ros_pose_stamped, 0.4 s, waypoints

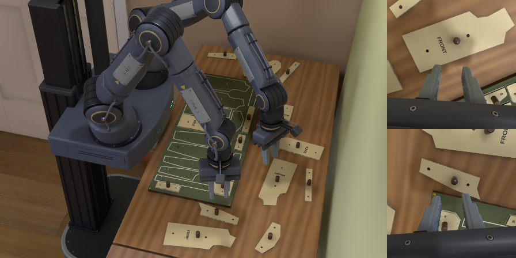R 420 -279 72, 3 -5 -100, -95 -32 -1, 30. L 538 -98 73, 9 -5 -99, -53 -85 0, 30. Base. Camera 612 -1298 1294, -19 71 -68, 97 26 0
right_pose: {position: {x: 0.4196, y: -0.2788, z: 0.0717}, orientation: {x: 0.812, y: -0.583, z: 0.027, w: 0.013}}
right_gripper: {position: 0.0298}
left_pose: {position: {x: 0.5375, y: -0.0985, z: 0.0727}, orientation: {x: 0.960, y: -0.274, z: 0.052, w: 0.013}}
left_gripper: {position: 0.0298}
base: {forward: 0.0000, left: 0.0000, turn_left: 0.000}

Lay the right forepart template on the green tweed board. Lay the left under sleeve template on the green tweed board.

right_pose: {position: {x: 0.4208, y: -0.3001, z: 0.0528}, orientation: {x: 0.707, y: -0.707, z: 0.002, w: -0.004}}
left_pose: {position: {x: 0.5683, y: -0.1259, z: 0.0532}, orientation: {x: 0.963, y: -0.259, z: 0.066, w: 0.019}}
base: {forward: -0.0001, left: -0.0003, turn_left: 0.000}
